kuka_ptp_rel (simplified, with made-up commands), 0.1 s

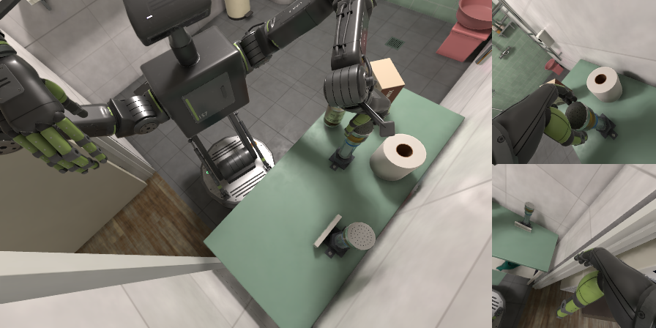R joints 165 50 -92 91 -64 115 -133, 276 -257 450, 0 0 -100, 100 0 0, 96, tips 15 -12 123, 21 106 124, 4 106 125, -13 107 122, -28 104 102. L joints 140 33 -126 94 102 -109 127, 464 281 211, 0 -1 -100, -8 -100 1, 66, tips 15 -7 124, 24 -87 125, 7 -87 125, -10 -40 66, -21 -39 60. Torso joints 304. Camera 615 -92 743, -40 10 -91, 52 84 -14

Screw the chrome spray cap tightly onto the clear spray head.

L: PTP_REL {A1 -0.19, A2 -2.56, A3 -2.86, A4 -4.11, A5 4.64, A6 -1.30, A7 5.54}
